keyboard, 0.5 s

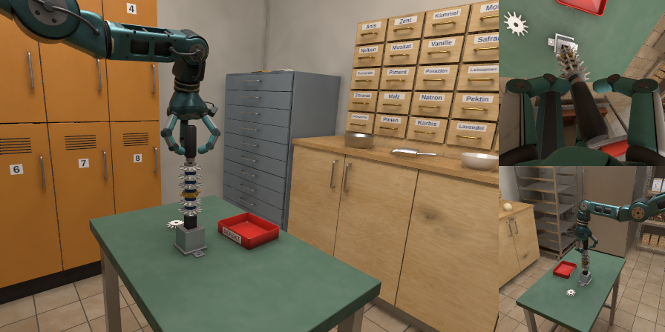R -134 145 705, 12 95 -27, 39 -30 -87, 38, tips 0 -28 137, 24 14 136, -23 13 137. Base. Camera 391, 1 23 97, 100 -4 0

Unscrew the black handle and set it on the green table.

> a3 r1 w1 e38 x14 thumb 0 2 0 index -4 -3 0 middle 5 -3 0
